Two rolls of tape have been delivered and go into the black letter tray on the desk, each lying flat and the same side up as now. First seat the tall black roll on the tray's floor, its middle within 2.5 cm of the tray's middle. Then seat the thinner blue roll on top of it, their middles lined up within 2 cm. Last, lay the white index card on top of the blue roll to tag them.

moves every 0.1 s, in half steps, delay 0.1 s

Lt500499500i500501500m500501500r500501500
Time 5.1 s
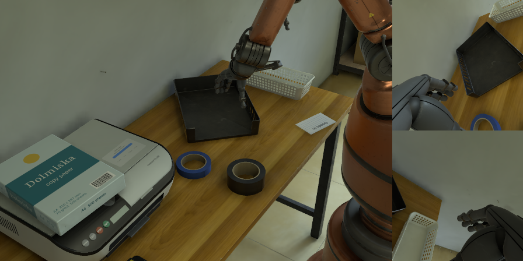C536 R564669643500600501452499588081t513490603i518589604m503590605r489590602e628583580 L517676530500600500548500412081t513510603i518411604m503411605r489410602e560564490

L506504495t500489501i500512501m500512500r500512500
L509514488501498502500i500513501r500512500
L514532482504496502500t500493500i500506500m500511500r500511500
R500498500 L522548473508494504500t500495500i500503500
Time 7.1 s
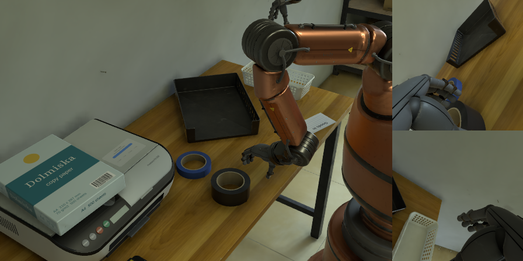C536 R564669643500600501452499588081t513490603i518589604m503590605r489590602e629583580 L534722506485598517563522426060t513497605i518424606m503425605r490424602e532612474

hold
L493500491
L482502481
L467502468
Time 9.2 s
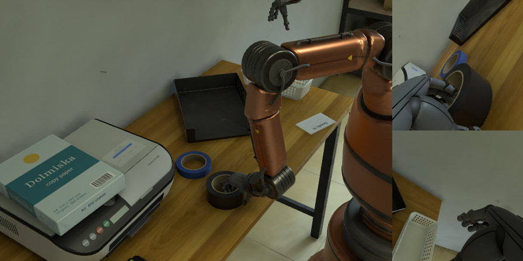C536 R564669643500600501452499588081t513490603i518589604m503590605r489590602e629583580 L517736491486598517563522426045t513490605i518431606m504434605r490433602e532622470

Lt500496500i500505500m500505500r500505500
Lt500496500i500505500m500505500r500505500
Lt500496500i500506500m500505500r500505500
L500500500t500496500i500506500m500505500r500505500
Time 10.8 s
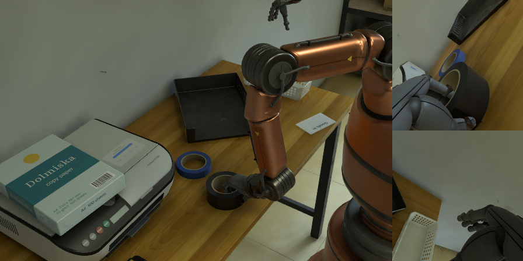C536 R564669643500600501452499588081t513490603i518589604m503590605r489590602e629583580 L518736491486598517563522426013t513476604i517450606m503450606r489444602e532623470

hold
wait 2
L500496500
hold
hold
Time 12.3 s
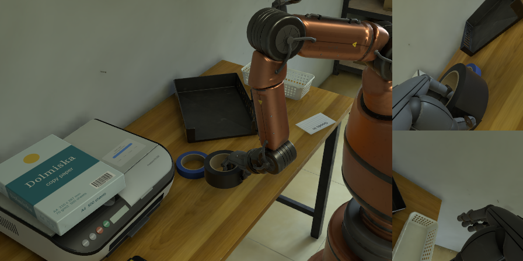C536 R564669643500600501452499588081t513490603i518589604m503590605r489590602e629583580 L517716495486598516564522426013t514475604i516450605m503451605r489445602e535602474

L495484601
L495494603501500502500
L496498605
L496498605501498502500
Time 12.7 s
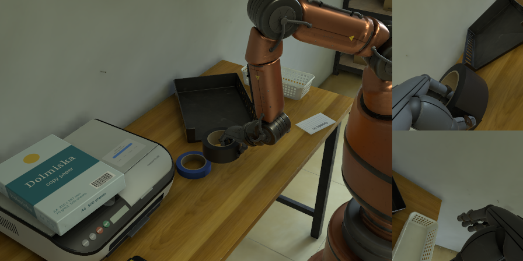C536 R564669643500600501452499588081t513490603i518589604m503590605r489590602e629583580 L516711516485598516564522427013t514475604i516450605m504451605r490445602e534597485

L496498605
L496498602
L496498602
L495498603
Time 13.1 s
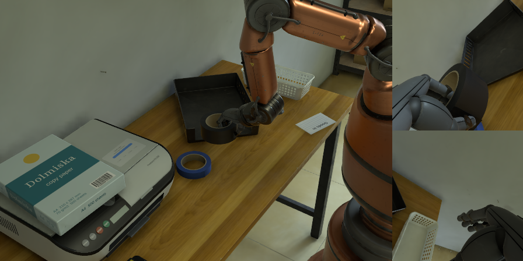C536 R564669643500600501452499588081t513490603i518589604m503590605r489590602e629583580 L516711539485598516565522427013t514475604i516450605m504451605r490445602e532598498

L496498605500498500500
L496498605
L498498604
L496496602
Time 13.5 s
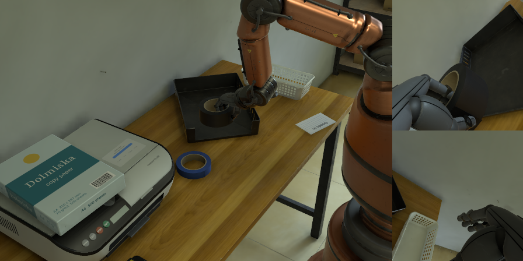C536 R564669643500600501452499588081t513490603i518589604m503590605r489590602e629583580 L515711562485598516566522428013t514475604i516450605m504451605r490445602e532600514

L496496602t501467484
L496500602500498503500
L497508599
L496520592
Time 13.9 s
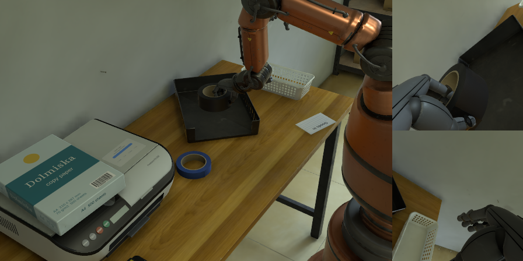C536 R564669643500600501452499588081t513490603i518589604m503590605r489590602e629583580 L514711585485598516566522428013t514475604i516450605m504451605r490445602e536602529

L497540571
L499556547
L499566524e495568519
L501566507
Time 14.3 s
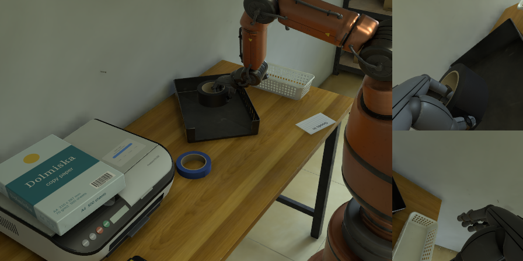C536 R564669643500600501452499588081t513490603i518589604m503590605r489590602e629583580 L514720601485598516566522428013t514475604i516450605m504451605r490445602e538613541

L500552500
L500534500
L502516499t500467484
hold
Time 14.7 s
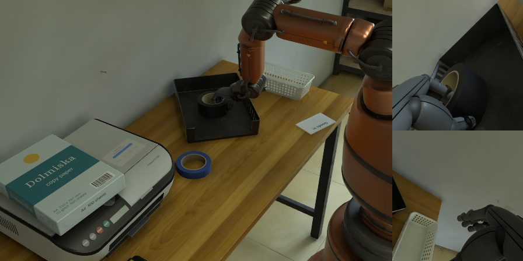C536 R564669643500600501452499588081t513490603i518589604m503590605r489590602e629583580 L513732602485598516566522428013t514475604i516450605m504451605r490445602e537624543

hold
L500496500
L501500504
L502504506
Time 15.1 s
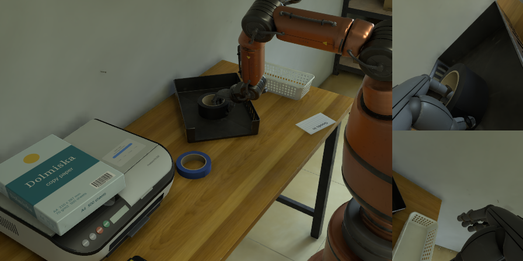C536 R564669643500600501452499588081t513490603i518589604m503590605r489590602e629583580 L513733602485597516566522428013t513475604i516450605m504451605r490445602e537625543

L503506508
L503504508
L504506505
L501508502
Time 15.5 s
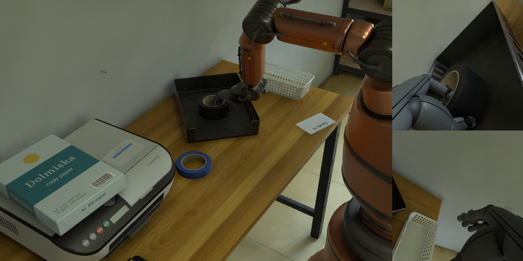C536 R564669643500600501452499588081t513490603i518589604m503590605r489590602e629583580 L514734604485598516566522428013t513475604i516450605m504450605r490445602e538627544

L500508500
L502498499
hold
hold
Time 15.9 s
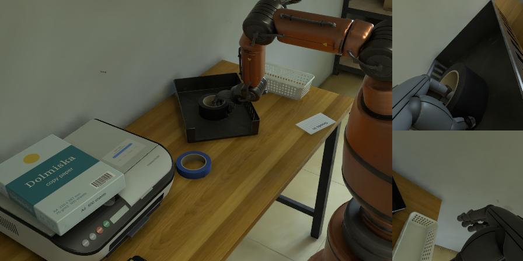C536 R564669643500600501452499588081t513490603i518589604m503590605r489590602e629583580 L514735604484597516566522428013t513475604i516450605m504451605r490445602e538628544

L500498500
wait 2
Lt500472488i501519492m500510496r500503499
Lt499487496i501508497m500504498r500501500
Lt500501500i501499500m500499500r500499500
Lt500503500i501497500m501497500r500497500
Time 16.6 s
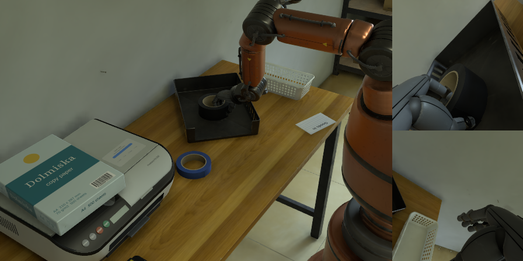C536 R564669643500600501452499588081t513490603i518589604m503590605r489590602e629583580 L514735604484597516566522428013t513475604i514450605m503450606r490446602e538628544

Lt500504500i500496500m501495500r500495500
Lt500512499i500486499m500484499r500489500
Lt500522500i501476500m500478500r500481501
Lt500517500i502481500r500486501
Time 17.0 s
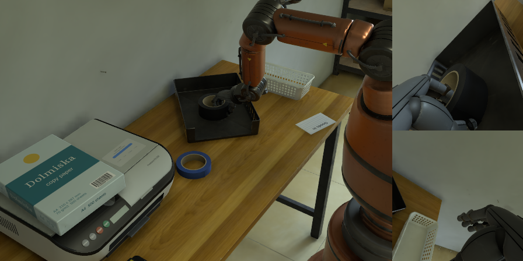C536 R564669643500600501452499588081t513490603i518589604m503590605r489590602e629583580 L514735604484597516566523428026t513481604i515443605m504443606r490440602e538628544

Lt500509500m500489500r500491500
hold
hold
L500488500
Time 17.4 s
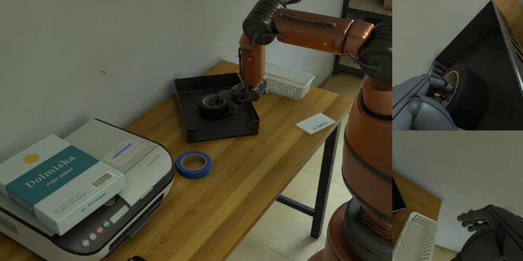C536 R564669643500600501452499588081t513490603i518589604m503590605r489590602e629583580 L514735604484597516566523428060t513497604i517424605m504425606r490425602e538628544

L500474500r500499500
L500452500
L500434497
L494428477499498498500
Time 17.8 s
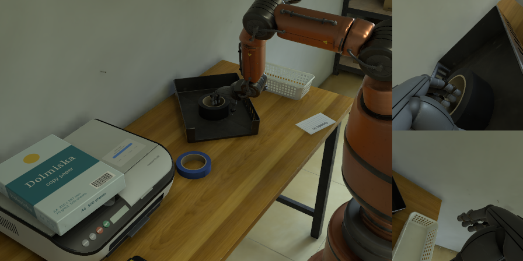C536 R564669643500600501452499588081t513490603i518589604m503590605r489590602e629583580 L514729604484597516566523428061t513497604i517424605m504424606r490424602e538622544

L488434449
L479458422498500497500
L477484406498500497500
L478498400498498497500
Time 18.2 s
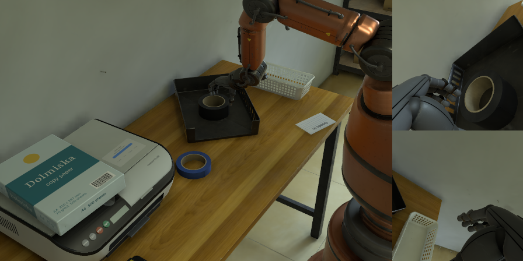C536 R564669643500600501452499588081t513490603i518589604m503590605r489590602e629583580 L511716594485598515567521429061t513497604i517424605m504424606r490424602e536608536

L478500400
L476498402498498497500
L475498400
L477500399498500497500
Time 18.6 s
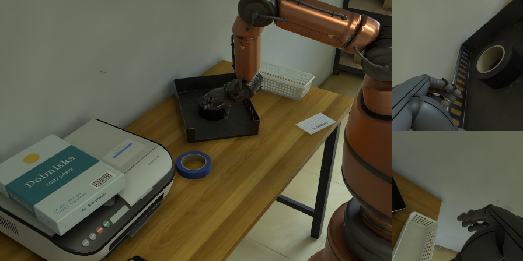C536 R564669643500600501452499588081t513490603i518589604m503590605r489590602e629583580 L506716572487598513568519429061t513497604i517424605m504424606r490424602e532605521

L478500400498500497500
L478500400498498497500e495494420
L475500400e498496420
L476512402498498497500
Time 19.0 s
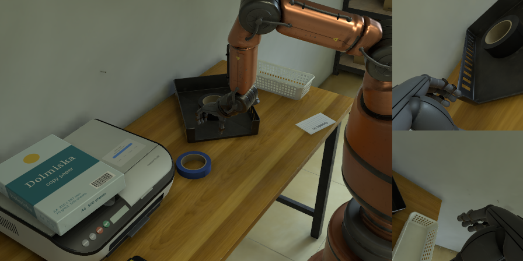C536 R564669643500600501452499588081t513490603i518589604m503590605r489590602e629583580 L501716550489599511569516429061t513497604i517424605m504424606r490424602e530603504

L477524406
L481538418498500497500
L485544433
L492542461499498498500
